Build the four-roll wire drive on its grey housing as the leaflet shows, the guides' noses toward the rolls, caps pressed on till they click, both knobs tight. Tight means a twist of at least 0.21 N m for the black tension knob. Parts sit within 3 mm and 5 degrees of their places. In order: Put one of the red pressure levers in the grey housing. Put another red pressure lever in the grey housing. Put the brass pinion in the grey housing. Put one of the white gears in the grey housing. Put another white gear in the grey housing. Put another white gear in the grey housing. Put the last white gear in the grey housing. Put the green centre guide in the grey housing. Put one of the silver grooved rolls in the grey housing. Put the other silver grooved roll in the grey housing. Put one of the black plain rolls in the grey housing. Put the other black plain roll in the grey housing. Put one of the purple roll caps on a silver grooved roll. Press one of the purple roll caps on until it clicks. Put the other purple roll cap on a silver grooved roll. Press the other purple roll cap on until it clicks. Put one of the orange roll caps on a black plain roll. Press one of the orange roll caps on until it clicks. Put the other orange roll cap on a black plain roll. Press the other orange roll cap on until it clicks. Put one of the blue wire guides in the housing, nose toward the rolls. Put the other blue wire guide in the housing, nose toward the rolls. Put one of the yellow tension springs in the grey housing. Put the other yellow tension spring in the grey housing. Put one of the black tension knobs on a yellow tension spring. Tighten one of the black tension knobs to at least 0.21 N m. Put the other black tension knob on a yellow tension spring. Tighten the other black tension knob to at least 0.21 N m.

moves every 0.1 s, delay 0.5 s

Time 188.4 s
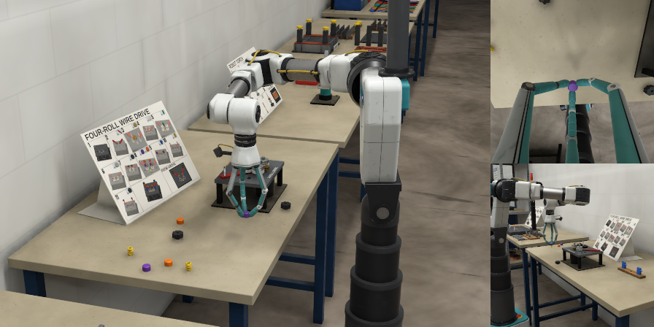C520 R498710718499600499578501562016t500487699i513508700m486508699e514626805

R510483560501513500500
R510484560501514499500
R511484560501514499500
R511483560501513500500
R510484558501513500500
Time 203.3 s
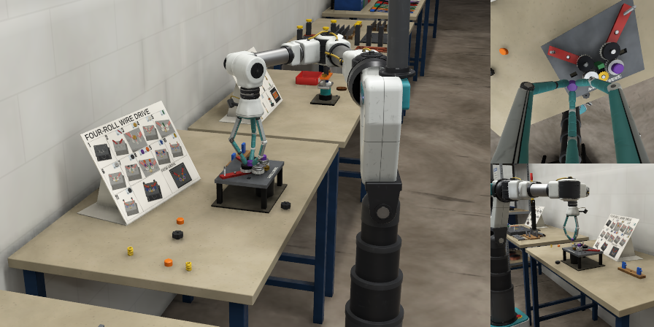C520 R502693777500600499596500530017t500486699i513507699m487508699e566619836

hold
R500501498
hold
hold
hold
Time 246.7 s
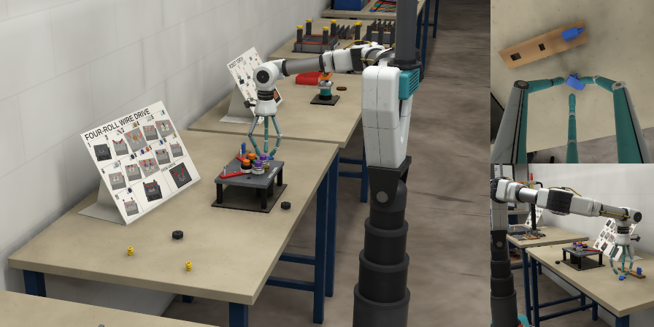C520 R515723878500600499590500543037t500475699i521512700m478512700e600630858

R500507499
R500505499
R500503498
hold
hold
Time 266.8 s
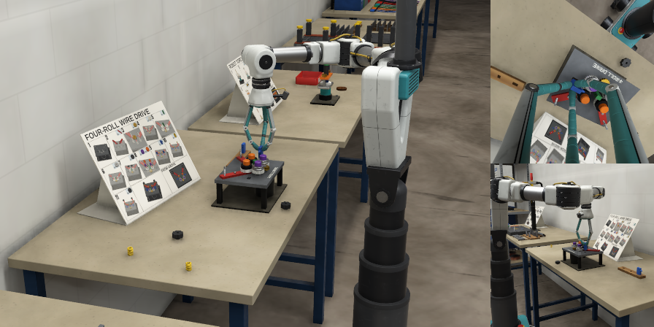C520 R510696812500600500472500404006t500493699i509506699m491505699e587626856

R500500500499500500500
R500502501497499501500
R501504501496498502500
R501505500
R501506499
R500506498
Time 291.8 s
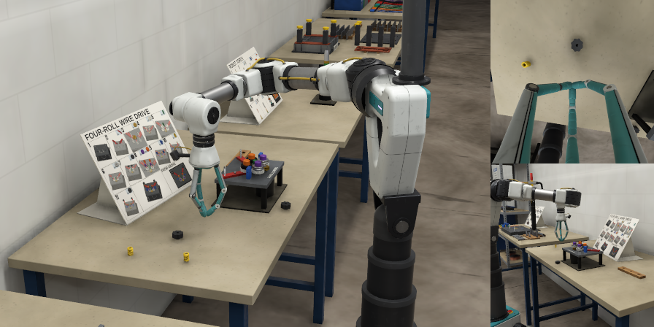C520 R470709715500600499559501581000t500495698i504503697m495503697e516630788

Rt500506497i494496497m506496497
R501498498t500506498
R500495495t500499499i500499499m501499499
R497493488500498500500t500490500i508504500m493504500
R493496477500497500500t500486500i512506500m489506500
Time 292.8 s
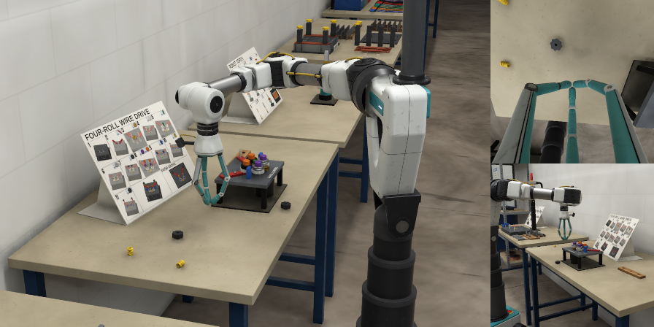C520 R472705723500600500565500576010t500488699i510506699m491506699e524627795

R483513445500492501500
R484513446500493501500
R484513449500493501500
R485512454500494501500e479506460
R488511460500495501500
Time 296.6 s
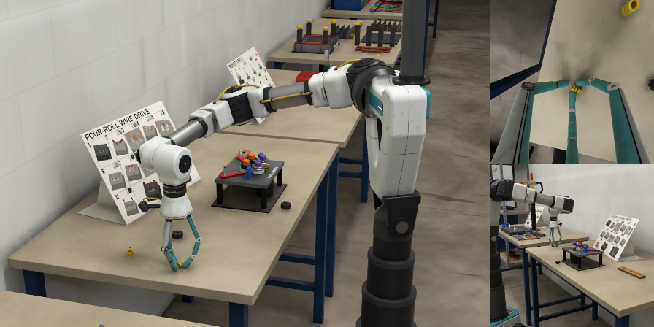C520 R453729672500600500544500590017t500486699i513508699m486508700e493642750

R504472500498498501500t500498500i498502500
R505475501493494503500
R505482502488490505500i497500499
R506489502484487506500t500501500m503499499
R506491503483486506500
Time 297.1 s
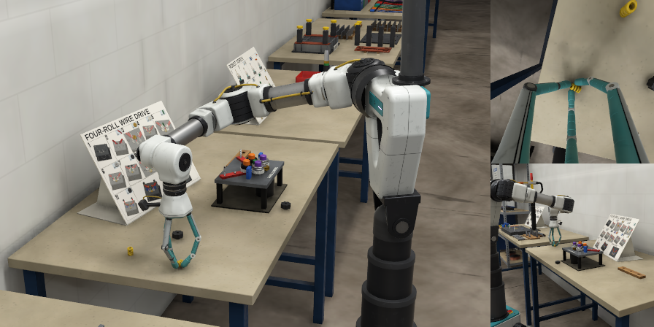C520 R453727672500600500544500590014t500488699i513506700m487506700e493641751

R506492502482486505500i497499499m504499499
R507492502482486504500i496499499m504498499
R507494502482486503500i496499498
R508495502482486503500i496499498m505498499
R508497501482486502500
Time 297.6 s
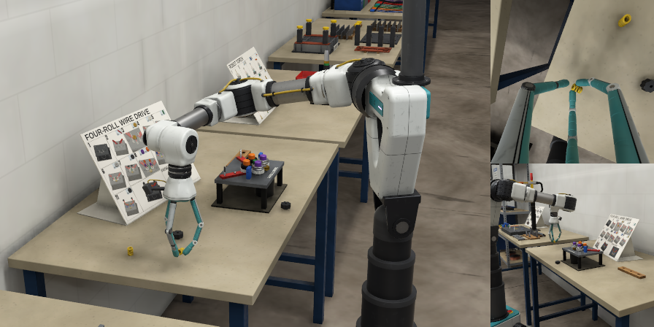C520 R454718672495599487534514593017t500486700i513508700m487508700e497639761

R508498501482486501500i496498499
R508499501481486500500i495498499m505499498
R508500501481486500500
R508501501481486499500m505499498
R507503501482486499500i494499498
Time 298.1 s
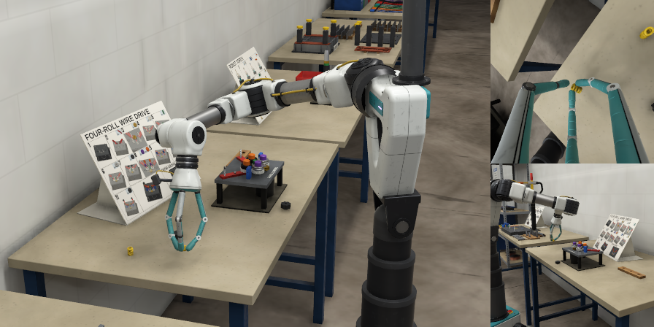C520 R457715671495591459512541591015t500487700i512508700m487507700e508644776

R507504500482486497500
R507505499482486497500m506499498
R506506499482486496500i494499498
R506508499482486495500
R504509499483486494500i493499499
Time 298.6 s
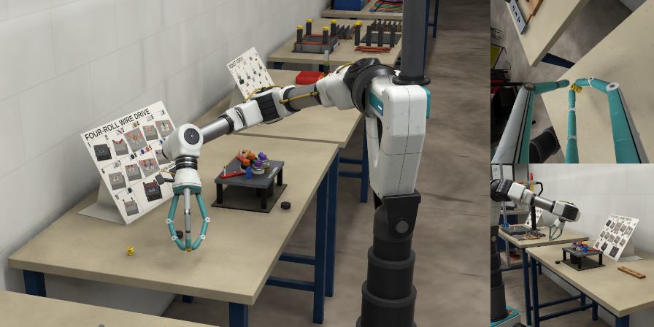C520 R461713670507576435493565576015t500487700i513507700m488506700e517652782

R503510498484487494500
R503510498487489495500
R504512498490491496500m507499498
R504514499494494497500i492499498
R504516499
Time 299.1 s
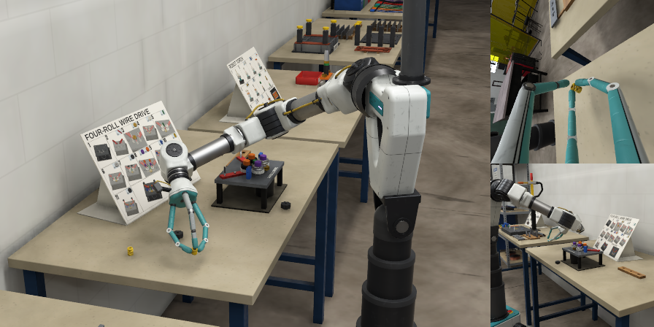C520 R465715670527555421483584552014t500487700i512506699m488506700e519663777

R502513499i492499497
R502509499
hold
R501502500m508499498
hold
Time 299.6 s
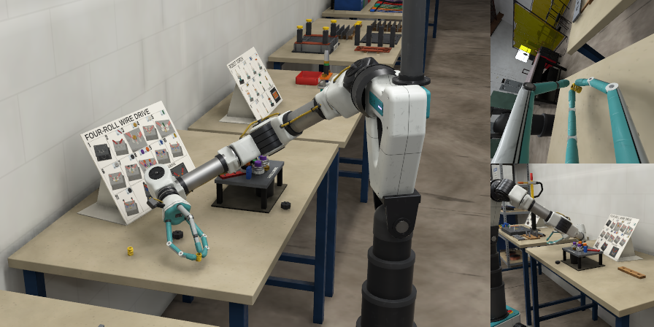C520 R467719669544536417483593531014t500487700i512506700m488506700e516671765

R501499499
Ri492500498
Rm509499498
hold
hold
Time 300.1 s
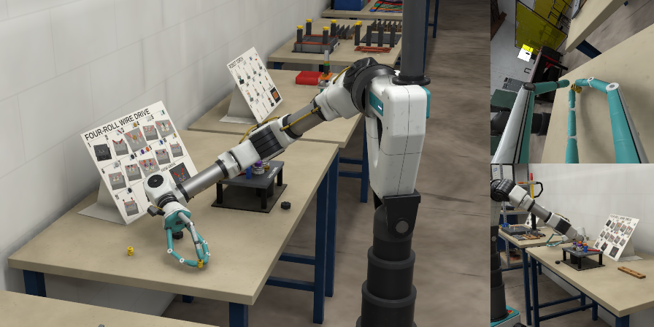C520 R468723669544535417483594531014t500487700i512506700m488506700e515673762

R501500499i491499497
R501502500
R501504500m510499497
R501504500
R501503499
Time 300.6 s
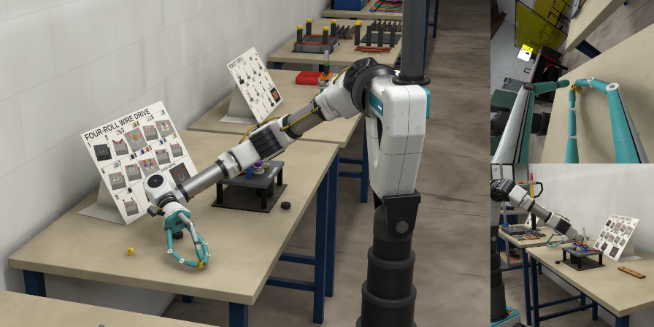C520 R468724669544535418483594531014t500487700i512507700m488507700e515673762

R501503499
R501502499
R501502499m510499497
Rm511499497
R501499499i491500498
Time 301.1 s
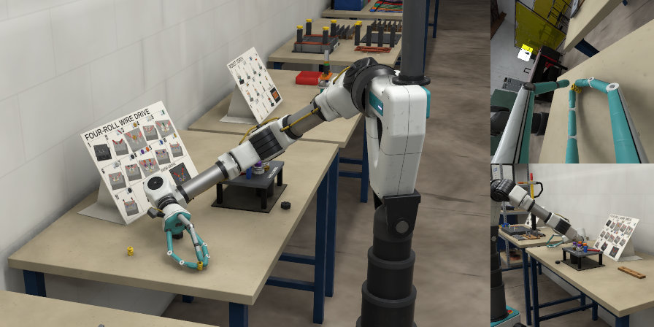C520 R467725669544535418483594531014t500487700i512507699m488507700e515673762

Rm511500497
hold
Rm511501497
Ri490501498
hold
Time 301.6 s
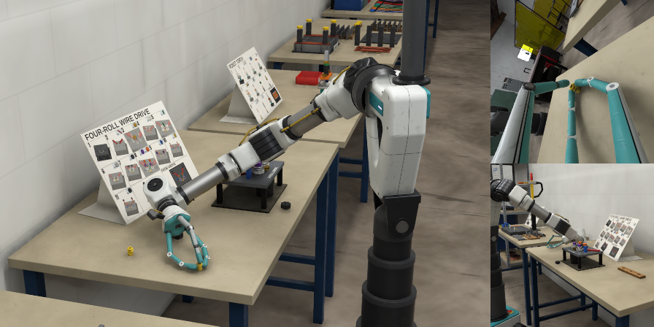C520 R467726669544535417483594531013t500487700i512505699m488505699e515674761

Rm511501497
Ri489501498
R501500500
Rm511502497
R501500501i489501497
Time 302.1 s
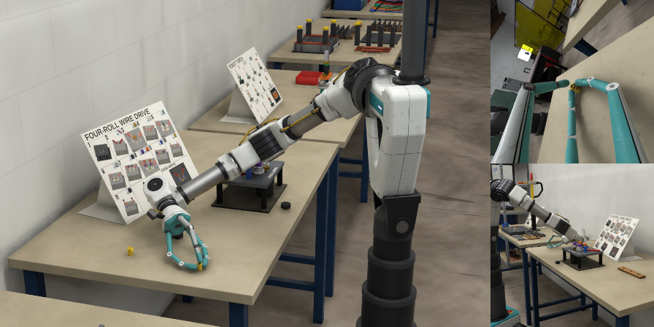C520 R467726670544535418483594531014t500487700i512506700m488506699e515674761

R501500500
hold
R501500499
hold
Ri488501497
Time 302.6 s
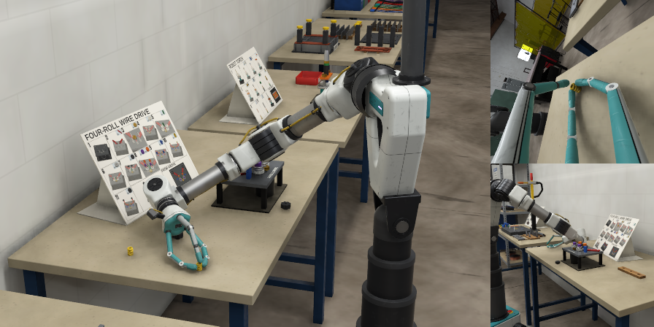C520 R467726670544535417483594531014t500487700i512506700m488506699e515674761

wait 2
Rt500496500i492504497m507503497
Rt500493500i496506497m504505498
Ri497507497m503506498
Ri498506498m502505499
Ri499504499m501504499
Ri500502500m500502500
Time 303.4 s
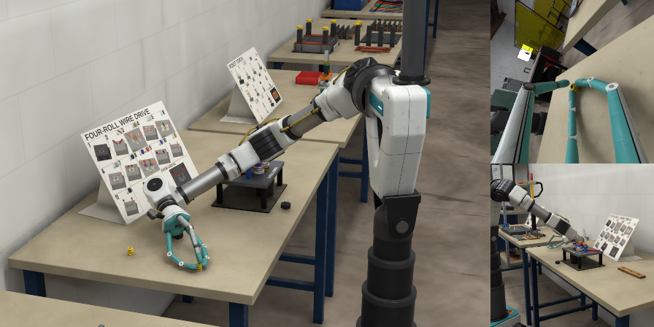C520 R467726670544535418483594531014t500486700i512506700m488507699e515674761

R501499500i501502500m500502500
R500497501i501502501m499501500
R499496503i502501501m498501501
R498494505i502501501m498500501
R497492508i503499501m497498501
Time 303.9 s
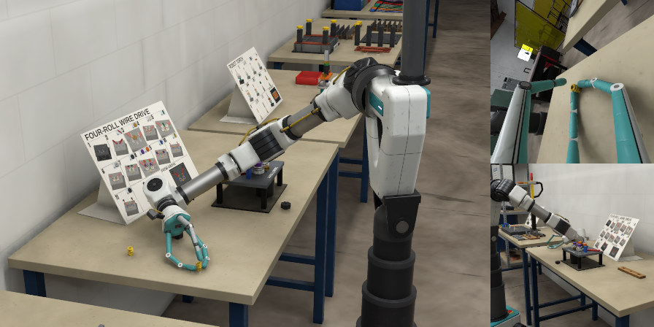C520 R467726670544535418483594531024t500480700i513512697m487512698e515674761

R495489511i503498501
R494487512i502498501
R496486508501500501500
R500487502503500502500m499500500
R502488498508501504500
R503489496513501507500
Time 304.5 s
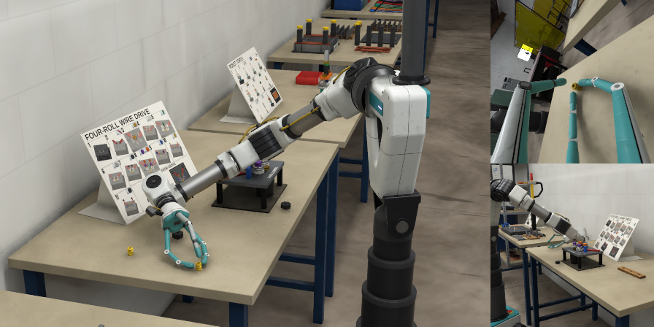C520 R466724672544535418483594531027t500480700i517512699m483511699e515673762

R503488496517502509500
R504487495520501511500
R504487494522502511500
R504487493523502512500
R504487493523502512500
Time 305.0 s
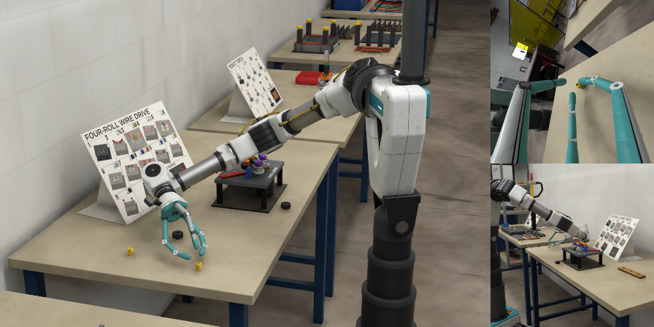C520 R464720675543542420481591537028t500480700i518511700m482511699e515669765

R505487492523501512500
R506488492523501511500
R506489491523501511500
R505489491523502511500
R505490490524502511500
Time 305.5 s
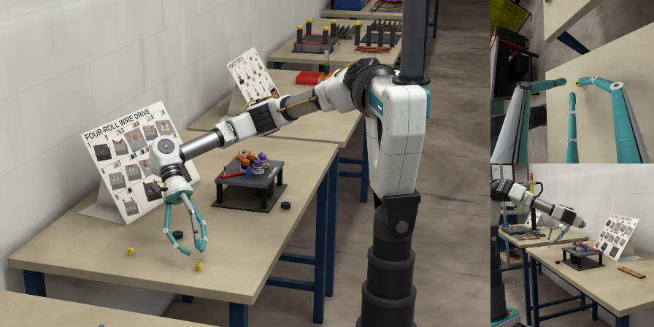C520 R465717674531571437468570564028t500480700i518511700m482511699e513658774

R505491490523502510500
R505492490522501509500
R505493492519501508500
R504495493516501507500
R504499495511501505500
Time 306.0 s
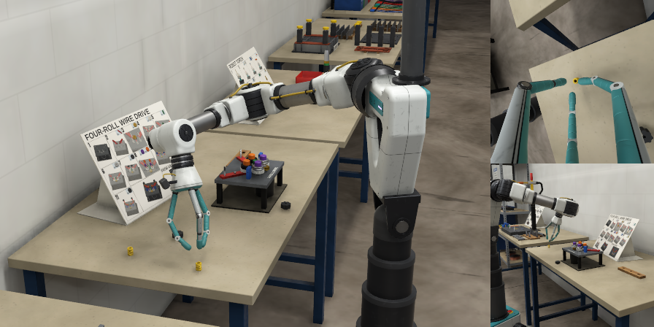C520 R466714672515593466461537584028t500480700i518511700m482511699e505646771

R503502496507500504500
R502505498
R501504499
R501503499
hold
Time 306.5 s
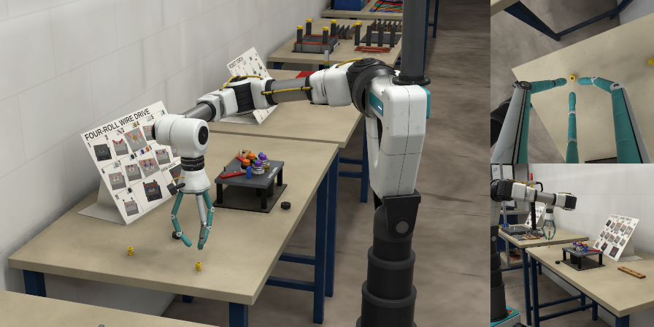C520 R467712671502600496460505591028t500480700i518511700m482511699e496637759

hold
hold
R501496500500505500500t500501500i499499500
R501495499500511500500t500505498i493496498m506496498
R501499499500519500500t500501500i499499500m501499500
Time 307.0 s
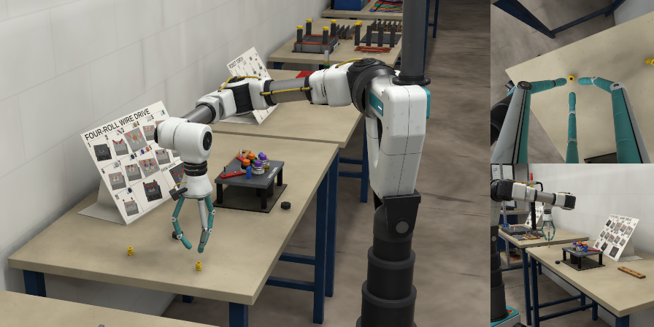C520 R467714671500600500460500591028t500480700i518511700m482511699e494637755

R502507498500525500500t500503499i497498499m503498499
R502513498500527500500t500498501i502501501m498501501e501506499
R501515498500525500500
R501515498500517500500
R501514499i501501500
R501511499
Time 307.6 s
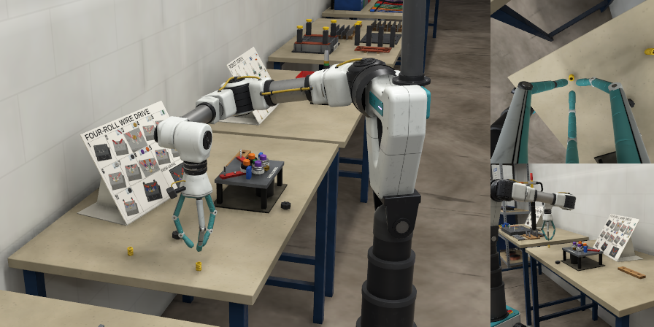C520 R467713671500600500475500597022t500482699i515508699m485509699e494637755

R501507499
hold
R501501499
hold
hold
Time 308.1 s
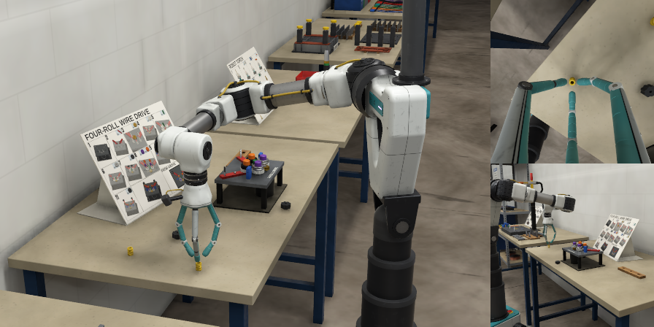C520 R467720670500600500503500600024t500481700i516509700m484509699e494640754

hold
R502502500
R502506500
R502509500
R501510499
R501508499
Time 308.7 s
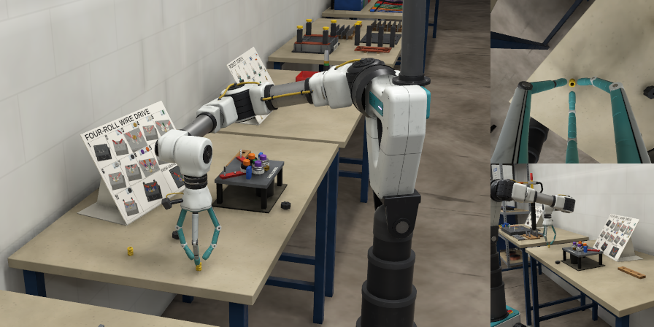C520 R467722670500600500502500600025t500481700i516510699m484509699e495641754

R501506499
hold
hold
hold
Rt500503500i498499500m502499500
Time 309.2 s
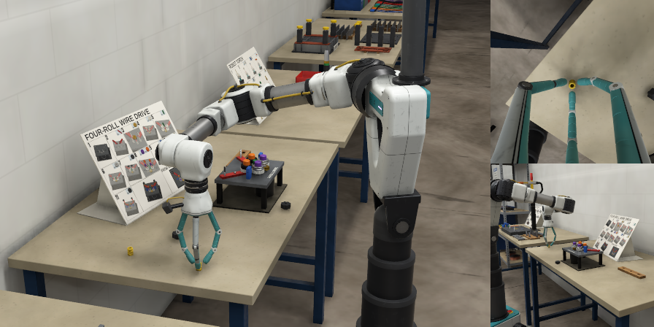C520 R467726670500600500502500600025t500481700i516510699m484509699e495642754

Rt500505500i496497500m504498500
Rt500505500
Rt500505500i496497500m504498500
Rt500505500i496498500m504498500
Rt500501500i495498500m504498500
Rt500503499i496498499m503498499
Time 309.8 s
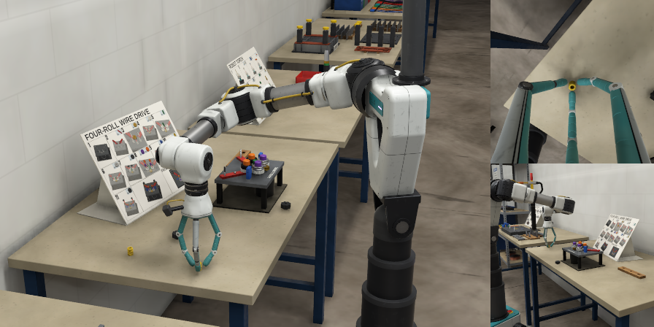C520 R467727670500600500502500600022t500483700i515509699m485509699e495643754

Rt500507497i491495496m508495497
Rt500511496i487492494m513493495
Rt500511496i486492494m514492494
R501498500
R501492501501501500500
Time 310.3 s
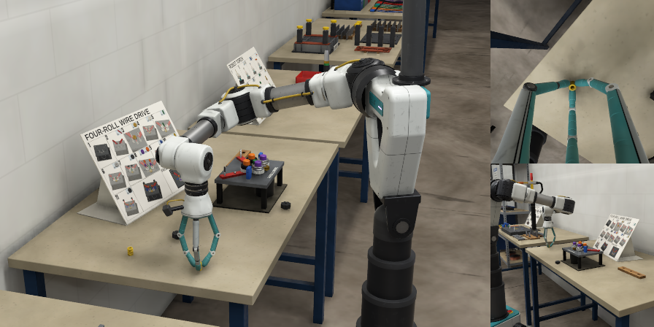C520 R467727670500600500502500600013t500487700i511506700m489507700e495643754

R502486505500502500500i487491494
R504480516500504500500
R506478529500508500500
R508478543500511500500
R510480553500514500500
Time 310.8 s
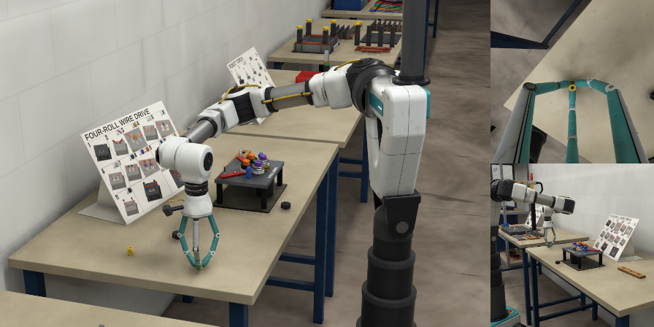C520 R467727670500600500502500600010t500489699i510506700m489506699e495643754

R512482559500515500500
R512483560500516499500
R512483560501516499500
R511484560501516499500
R511483560501516500500
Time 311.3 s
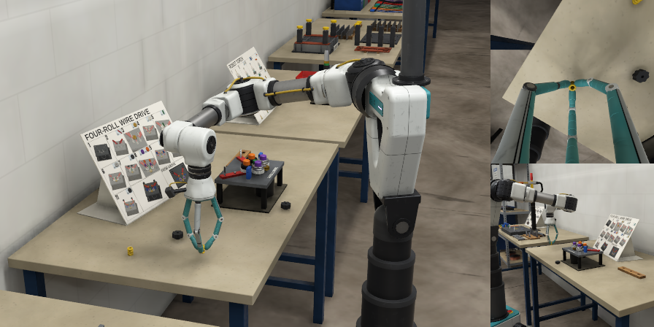C520 R469718682500600500513500599010t500489699i510506699m490506699e499639763

R512483560500516500500
R512484560501516500500
R512484560501516499500
R511484560501516499500
R511483561500515500500
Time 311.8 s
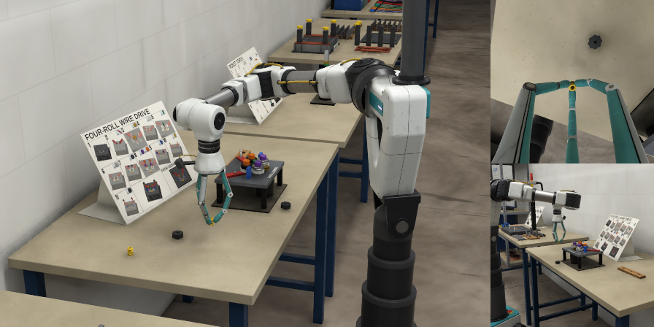C520 R474711710500600500537500593010t500489699i510506699m490506699e514634786

R511483561500515500500
R512484561501516500500
R512484560501516500500
R511484560501516500500
R512483560500516500500
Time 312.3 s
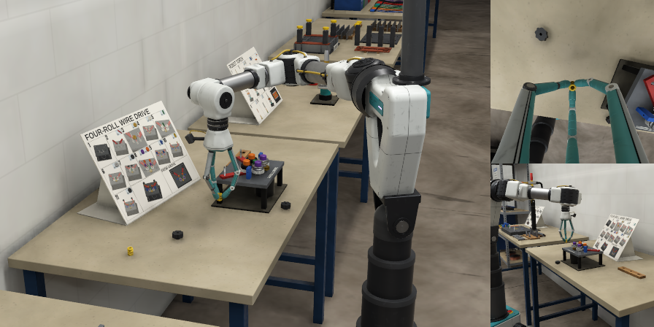C520 R479704738500600500559500580010t500489699i510506699m490506699e536627803

R511483560500516500500
R511483560500515500500
R511485561501515500500e533492505
R512487561501516500500e530496503
R512489561501516500500e525496501
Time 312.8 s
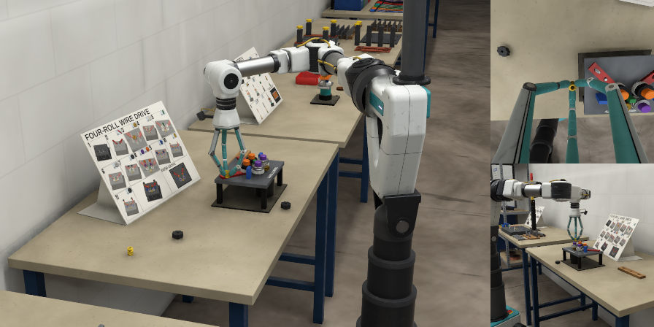C520 R484698766500600500577500563010t500489699i510506699m490506699e558620812

R512492558501515500500
R511494554501514500500t500510497i486493494m513491494
R509498546501511500500
R507501538500509500500
R506505527
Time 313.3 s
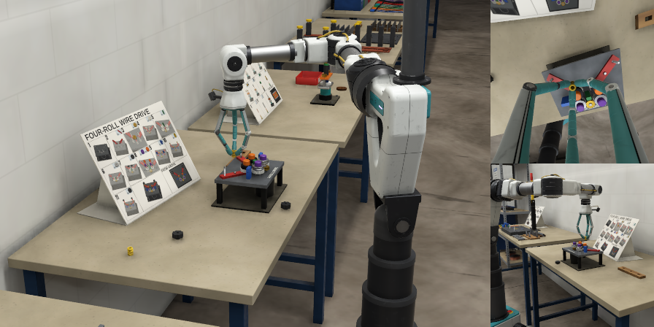C520 R488691794500600500591500542010t500489699i510506699m490506699e574615814

R504508517501503500500
R503507508
R502506502
Ri487492495m514493494
R501501499
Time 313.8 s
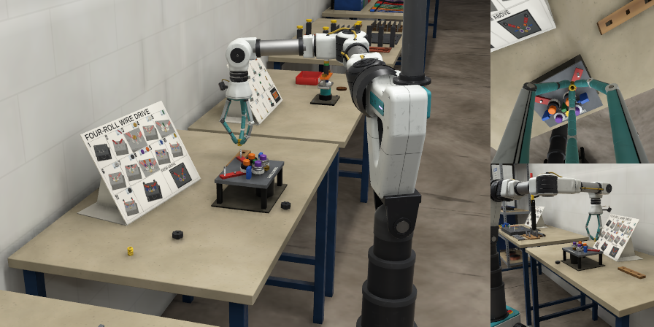C520 R492691816500600500597500525010t500489699i510506699m489506699e582613814

hold
hold
hold
hold
R501498498
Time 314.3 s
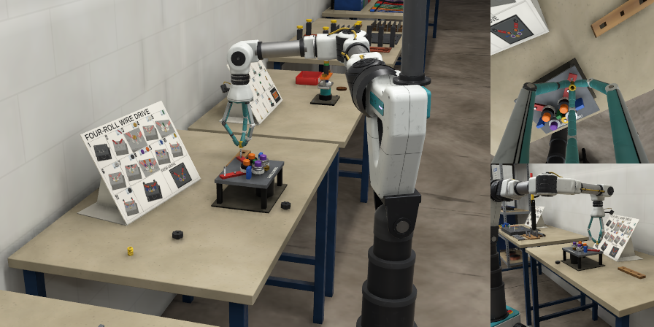C520 R493694820500600500597500523010t500489699i510506699m489506699e582612814

hold
R501498498499500500500
R501498498
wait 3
R500498499i487491494
R499498498
R499500498
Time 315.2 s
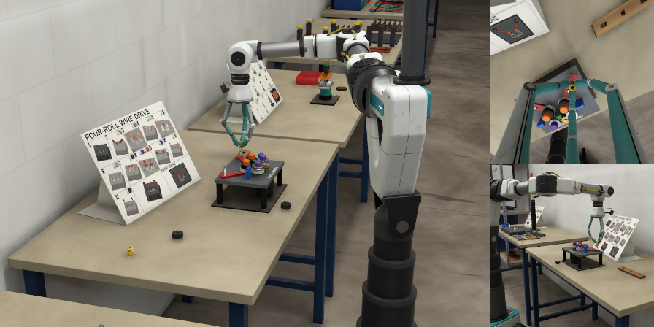C520 R493694820500600500597500523010t500489699i510506699m490506699e582612814

R500502498
R501504499
R502504499
R502505499
R502505499t500510497i486493494m512492495
R501497499
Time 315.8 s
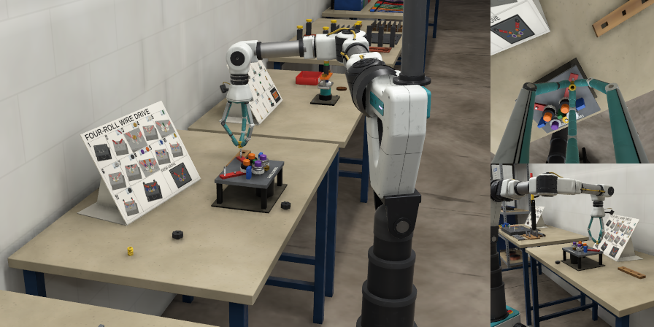C520 R492694819500600500597500523010t500489699i511505699m490506699e582613814

hold
hold
hold
hold
R501499499
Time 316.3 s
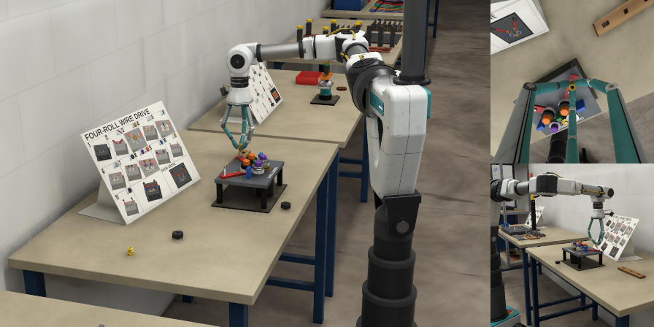C520 R493697819500600500597500523010t500489699i511505699m490506699e581613814

R501498499
R501496499
R501495499
R501495499
R502496499
hold
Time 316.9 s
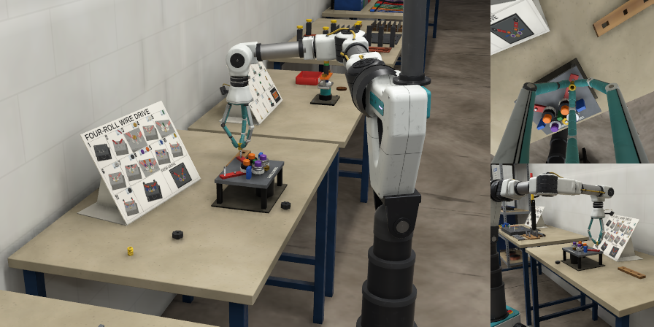C520 R492695819500600500597500523010t500489699i511505699m490506699e581612814

hold
hold
hold
hold
hold
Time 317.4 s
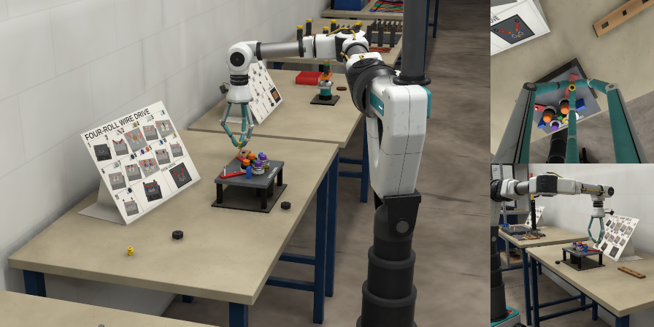C520 R492694819500600500597500523010t500489699i511505699m490506699e582612814

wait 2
R501498499500500501500m512491495
R503498499500500504500
R504499500499500506500
R504500499499500506500
R503502500
R501505499
R501506499
R501505498
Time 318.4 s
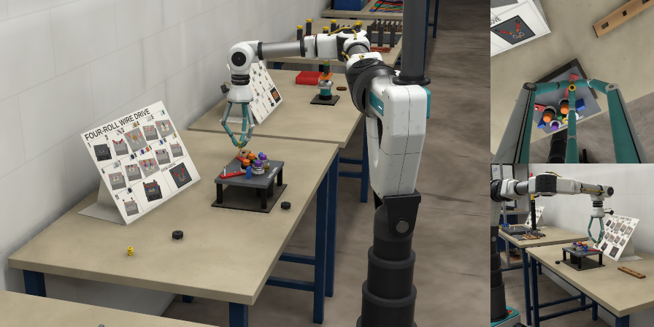C520 R493694819498600500597502523010t500488699i510505699m489505699e583612814

R501504498
R501504499
R501505499
R501505499
R501505499
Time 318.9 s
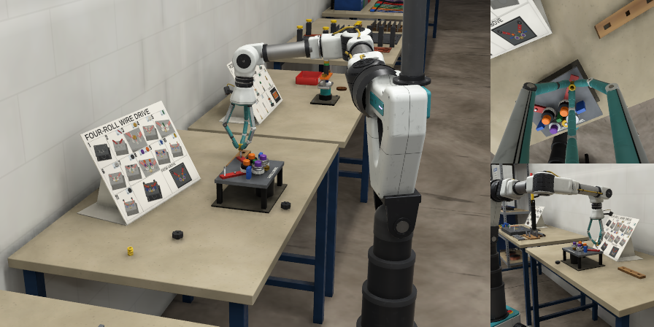C520 R493696820494600499597506523010t500488699i510505699m489505699e586611814

R501505499t500511496i488492495m513493495
R501505499
R501505499
R501504498
R501502498
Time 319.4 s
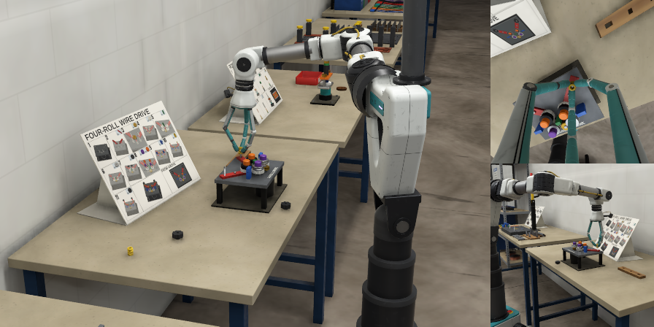C520 R493699819494600499597506523010t500488699i510505699m489505699e586611814

hold
R501499499
hold
hold
R501499499t500507498i491494497m509494497
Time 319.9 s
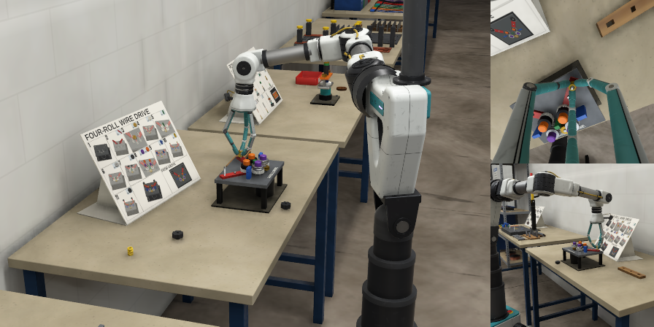C520 R493702819494600499597506523010t500489699i511505699m490506699e585611814

Rt500502499i497498499m503498499
Rt500499500i501500500m499500500
Rt500499500i501501500m499501500
R501498499t500499500i501501500m499501500
R501496499t500498500i502501500m498501500
R501490499t500495500i504502500m496502500
R501482498i503502500
R500471496500499500500i502502500
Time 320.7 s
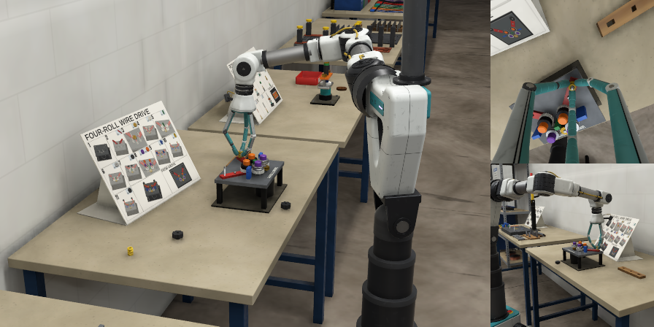C520 R493702819494600499597506523013t500487699i512506700m489506699e585611814

R498461492500498499500t500499500
R491457480500497499500
R483458467500496499500
R475470454500495499500
R471484447500494499500
